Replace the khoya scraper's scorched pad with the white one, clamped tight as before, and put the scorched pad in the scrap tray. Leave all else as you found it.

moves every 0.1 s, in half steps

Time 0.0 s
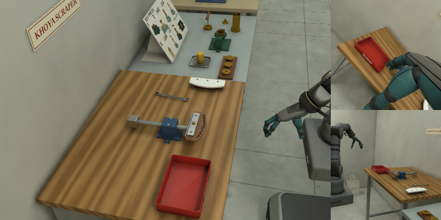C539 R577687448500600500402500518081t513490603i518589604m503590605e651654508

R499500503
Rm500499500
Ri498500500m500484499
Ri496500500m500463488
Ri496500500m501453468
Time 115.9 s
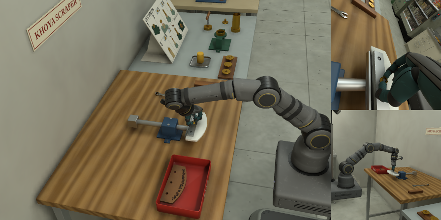C539 R514737521500600500579500562004t514527591i515549592m505537554e573681494

hold
hold
R498498501500496500500t500502499i500498499
R498496501500488500500t499500500i500500501
R499494503500460500500t500499500i500501500
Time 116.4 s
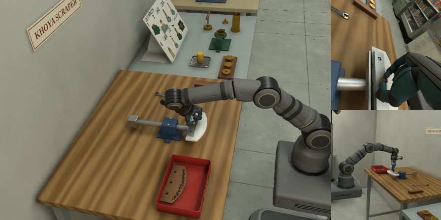C539 R514737521500600500576500565005t514527591i515550593m505537554e573681494

R500494504500420500500t500498500i500501499
R500496504500382500500t501497500i500502499
R501496502500364500500t500497500i500503500
R501498502500358500500t500496500i499505500m500499503
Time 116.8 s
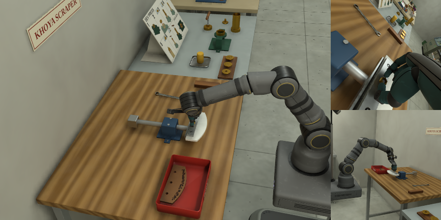C539 R514736521500600500519500598009t514524591i515553592m505537554e585671492

R499500503500358500500t500499500m500500505
R499500503500358500500m500499506
R498500501500362500500m500500505
R498500501498372501500
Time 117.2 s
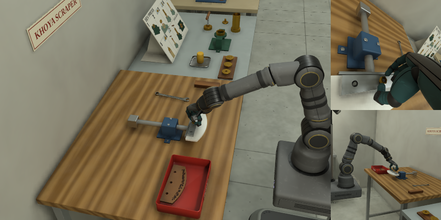C539 R514736521501600500440500580011t514523591i514556592m505536561e603662492

R498500501498388501500
R497500504498402501500m500500501
R497500504500410500500
R496500505500410500500e500504532
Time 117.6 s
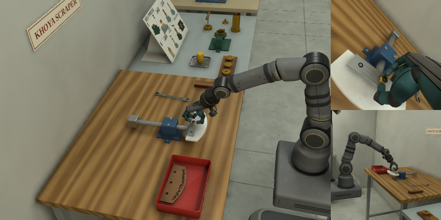C539 R514737521501600500408501538011t514523591i514556592m505537562e609660494

R495498503501408502500
R495498503498402501500
R495498498498386501500
R496500497498370501500
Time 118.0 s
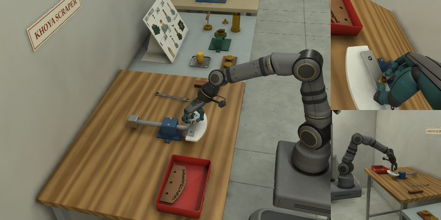C539 R513736521501600501404501472011t514523591i514556592m505536562e606662502

R496498497498360501500e443552603
R499500498498356501500
R500500500498356501500
R500504500498362501500
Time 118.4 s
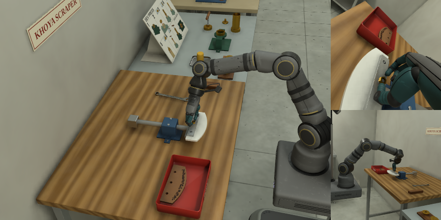C539 R513736521500600500449500414011t514523591i514556592m505536562e595673519

R502506499499376498500
R502506499499400498500
R502504499499438498500
R500502500500472500500
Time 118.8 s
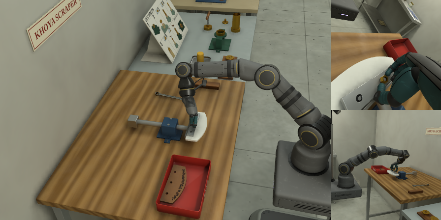C539 R513737521500600499512499401011t514523591i514556592m505536562e582687524

hold
hold
hold
Rt500503500i500496500
Rt500505500i501494500
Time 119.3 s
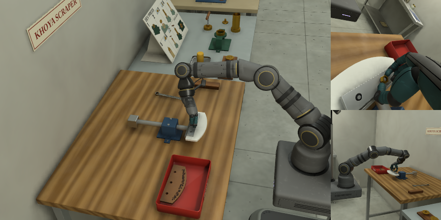C539 R513737521500600500514500401009t514524591i514554592m505536562e581687524

hold
Ri501494499
Ri500494499
Rt500499498i500498498
R501498502t501502497i501496497m500500498
Rt501505496i501494496m500500497
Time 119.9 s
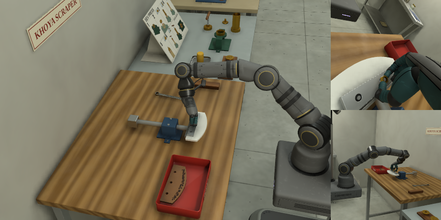C539 R513737520500600500513500401004t515527590i515549591m505537561e581687523

R501498502500510500500t501505498
R500498500500550500500t500505498i501493497m500500497
R500498500500594500500
R498496501500626500500m500500497
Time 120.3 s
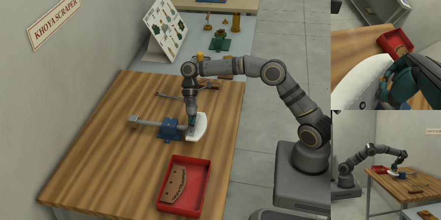C539 R513737520500600500490500401003t514527590i515548591m505537558e586682523

R499498503500638500500t501506498
R499498503500640500500m500500497
R500498504500640500500
R500498504500638500500
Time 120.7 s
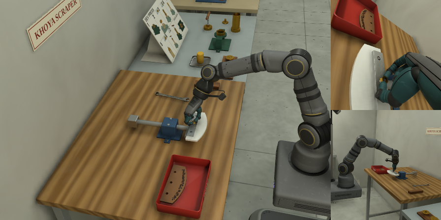C539 R513737521501600500419501441003t514527590i515548591m505537555e601667513

R502500503502632499500m500501498
R502500503503618501500
R501498502503604501500
R501498502501594502500e509492447
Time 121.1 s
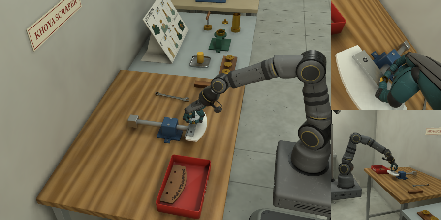C539 R513738522501600500402501517003t514527590i515548591m505538553e608661498

R500498500501588502500
R500498500501588502500
R501498502502588499500
R501498502502600499500
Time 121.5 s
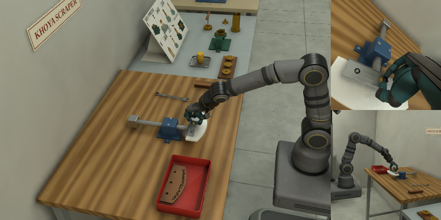C539 R514737521501600499424501564003t514527590i515548591m505538553e607661493

R501498502502618499500
R501498502504632500500
R501498502504640500500
R502498499503640498500
